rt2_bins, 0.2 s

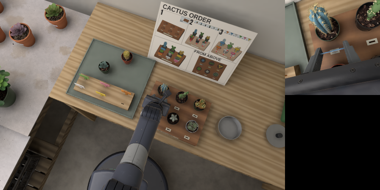R 541 -75 65, 54 -11 -84, -20 -98 0, 49. Base. Camera 279 -49 1048, 26 6 -96, 21 -98 0

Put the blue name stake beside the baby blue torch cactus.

0 128 128 128 128 128 128 111 128 128 128
